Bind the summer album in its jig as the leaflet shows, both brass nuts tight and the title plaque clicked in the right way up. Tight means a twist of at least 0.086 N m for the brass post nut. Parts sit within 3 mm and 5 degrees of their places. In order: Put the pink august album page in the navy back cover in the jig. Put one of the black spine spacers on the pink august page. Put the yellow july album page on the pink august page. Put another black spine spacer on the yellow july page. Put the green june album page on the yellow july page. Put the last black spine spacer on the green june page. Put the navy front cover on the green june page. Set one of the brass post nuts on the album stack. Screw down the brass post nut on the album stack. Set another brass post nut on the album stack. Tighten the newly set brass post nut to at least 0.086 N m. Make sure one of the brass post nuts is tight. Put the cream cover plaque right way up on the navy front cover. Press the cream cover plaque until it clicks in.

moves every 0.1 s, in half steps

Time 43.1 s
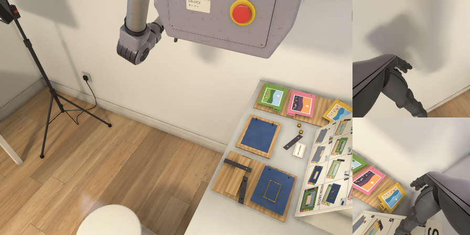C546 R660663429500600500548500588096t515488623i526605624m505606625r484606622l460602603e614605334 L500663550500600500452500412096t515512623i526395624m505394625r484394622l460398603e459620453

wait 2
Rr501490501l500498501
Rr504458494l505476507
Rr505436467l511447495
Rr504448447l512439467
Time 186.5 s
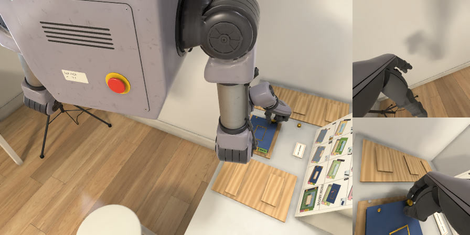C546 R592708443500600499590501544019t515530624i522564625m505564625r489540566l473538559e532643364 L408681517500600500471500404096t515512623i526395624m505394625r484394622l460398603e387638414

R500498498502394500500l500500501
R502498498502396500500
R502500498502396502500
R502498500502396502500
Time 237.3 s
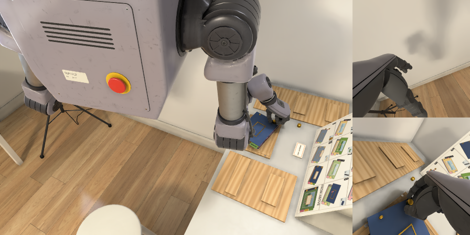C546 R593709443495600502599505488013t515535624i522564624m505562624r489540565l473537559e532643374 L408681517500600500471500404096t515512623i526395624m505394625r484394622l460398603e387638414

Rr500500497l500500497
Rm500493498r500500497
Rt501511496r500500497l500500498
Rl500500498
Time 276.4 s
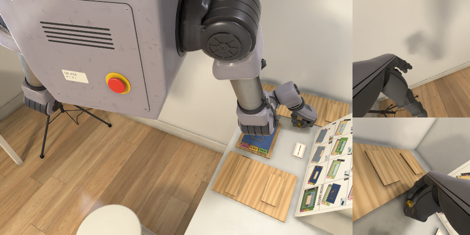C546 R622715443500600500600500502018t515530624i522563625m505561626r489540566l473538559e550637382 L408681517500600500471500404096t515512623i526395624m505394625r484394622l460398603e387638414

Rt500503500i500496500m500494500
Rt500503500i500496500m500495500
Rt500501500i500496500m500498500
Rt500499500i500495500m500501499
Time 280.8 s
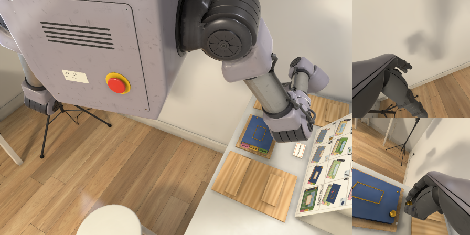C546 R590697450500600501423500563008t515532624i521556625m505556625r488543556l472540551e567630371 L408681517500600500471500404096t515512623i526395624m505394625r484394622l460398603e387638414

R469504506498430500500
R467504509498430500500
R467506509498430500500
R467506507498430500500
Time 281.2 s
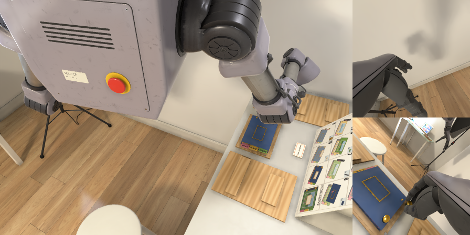C546 R583698451500600501402500517008t515532624i521556625m505556625r488543556l472540551e562630387 L408681517500600500471500404096t515512623i526395624m505394625r484394622l460398603e387638414

R469506506498434500500
R475506506498446500500
R480504505498456500500
R484502502498468498500
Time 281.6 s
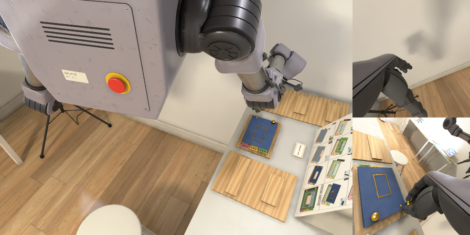C546 R578699452499600501403500476008t515532624i521556625m505556625r488543556l472540551e556628400 L408681517500600500471500404096t515512623i526395624m505394625r484394622l460398603e387638414

R490502501498482498500t500509498i500496499m500495498
R496502501500492500500t500508498i500497499m500496498
R500500500500498500500
hold
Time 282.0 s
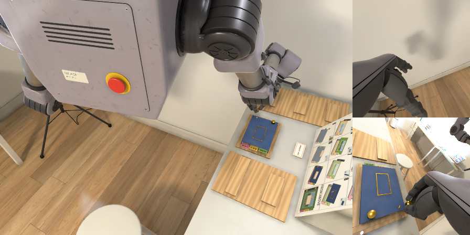C546 R577699452500600501406500467009t515532624i521556625m505556625r488543556l472540551e554628403 L408681517500600500471500404096t515512623i526395624m505394625r484394622l460398603e387638414

hold
R502506498
R501512496
R503518494
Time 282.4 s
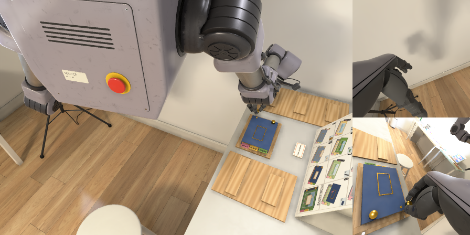C546 R577701452500600500405500467009t515532624i521556625m505556625r488543556l472540551e554628403 L408681517500600500471500404096t515512623i526395624m505394625r484394622l460398603e387638414

R503522494
R503522494
R501518496
R502514498
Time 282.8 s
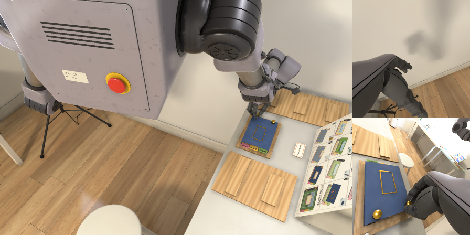C546 R577705451500600500405500468009t515532624i521556625m505556625r488543556l472540551e554627404 L408681517500600500471500404096t515512623i526395624m505394625r484394622l460398603e387638414

R502510500
R500506500
R500504500500502500500
R500504500498512500500
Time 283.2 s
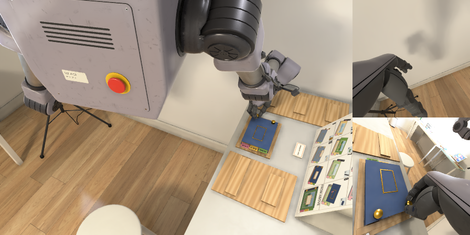C546 R577707450500600500405500468009t515532624i521556625m505556625r488543556l472540551e555626405 L408681517500600500471500404096t515512623i526395624m505394625r484394622l460398603e387638414

R500502500500522500500
R500502500500530500500
R498504498500536500500
R500502502500538500500
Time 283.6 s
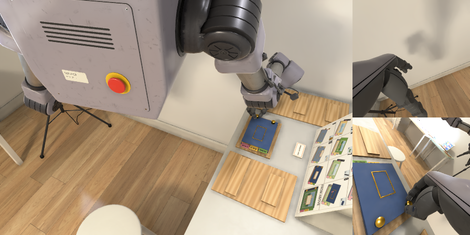C546 R577707451500600500400500492009t515532624i521556625m505556625r488543556l472540551e556629400 L408681517500600500471500404096t515512623i526395624m505394625r484394622l460398603e387638414

R500502500500536500500
R500502500500528500500
R500502500502522500500
Rm500495498
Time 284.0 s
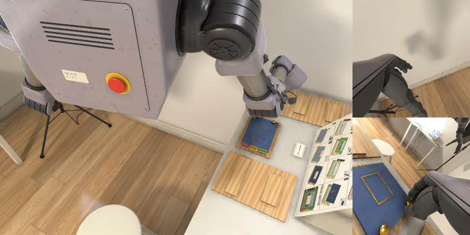C546 R577708451500600500401500511009t514532624i521556625m505556625r488543556l472540551e557631393 L408681517500600500471500404096t515512623i526395624m505394625r484394622l460398603e387638414

R500500500500504502500
hold
R498500500500500500500
hold
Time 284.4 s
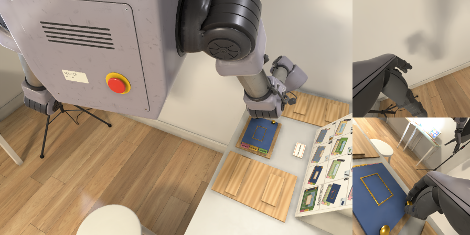C546 R577708451500600500401500512009t514532624i521556625m505556625r488543556l472540551e557631392 L408681517500600500471500404096t515512623i526395624m505394625r484394622l460398603e387638414

hold
hold
R500500500500522500500t502511496i500495498m500494497
R500500500500548500500t502512496m500493497
R500502498500576500500t502513496
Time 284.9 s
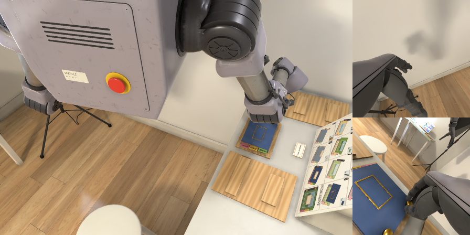C546 R577708451500600500404500528009t514532624i521556625m505556625r488543556l472540551e558633387 L408681517500600500471500404096t515512623i526395624m505394625r484394622l460398603e387638414

R500502500500598500500t502514496i500494498m500492496
R498500500500608500500t502516495i499493498m500492496
R498500502502610500500t502517495m500491496
R498500502502612500500
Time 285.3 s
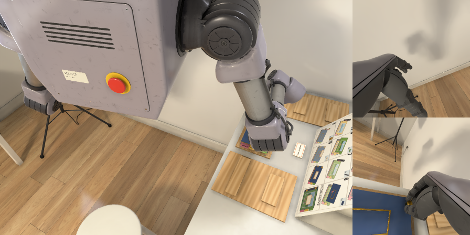C546 R577708451500600499449501586008t514533624i521556625m505555625r488543556l472540551e553638365 L408681517500600500471500404096t515512623i526395624m505394625r484394622l460398603e387638414

R500500502502612500500i499492497
R500500502502610498500
R500500502500612498500
R500500502500612498500
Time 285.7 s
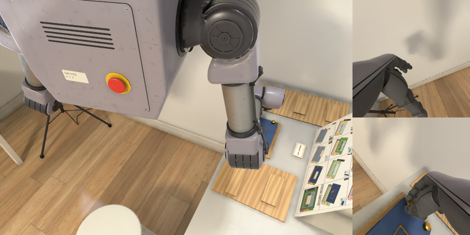C546 R577708452499600499528501596008t514533624i521556625m505556625r488543556l472540551e536642358 L408681517500600500471500404096t515512623i526395624m505394625r484394622l460398603e387638414

R502500502500610498500
R502500502499612496500
R502500502499612496500
R502500502499612496500
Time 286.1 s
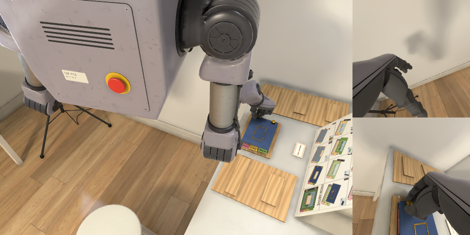C546 R578708452499600500589501546008t514533624i521556625m505555625r488543556l472540551e522644368 L408681517500600500471500404096t515512623i526395624m505394625r484394622l460398603e387638414

R502500500500610498500
R502500500498610498500
R502500500498610498500
R502500500498612498500
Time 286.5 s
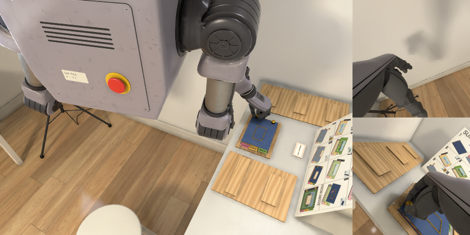C546 R578708452499600501598501478008t514533624i521556625m505555625r488543556l472540551e521641387 L408681517500600500471500404096t515512623i526395624m505394625r484394622l460398603e387638414

R502500498498612500500
R502498498498612500500
R502498498498608500500t504517494
R500498498498588500500
